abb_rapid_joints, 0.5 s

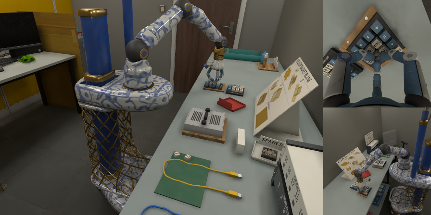R joints -62 52 -18 80 19 50 -67, 410 426 35, 0 0 -100, -27 96 0, 13, tips 0 -14 132, 14 8 132, -11 6 133. Torso joints 548. Base. Camera 492 -889 521, -28 83 -48, 94 33 2
MoveAbsJ [-62.1,52.3,-18.2,80.3,18.6,50.3,-67.3], vmax, fine, tool0;
g_MoveTo 12.5;
Set_thumb [0.0,-14.4,132.4];
Set_index [13.5,7.7,132.2];
Set_middle [-11.1,6.3,132.9];
Set_torso [548.1];
Set_base [0.0,0.0,0.0];

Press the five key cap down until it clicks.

MoveAbsJ [-61.9,52.9,-18.0,80.2,18.6,49.8,-67.3], vmax, fine, tool0;
g_MoveTo 0.0;
Set_thumb [0.0,-6.5,132.4];
Set_index [6.2,3.9,132.3];
Set_middle [-4.5,2.4,131.9];
Set_base [-0.1,-0.1,0.0];
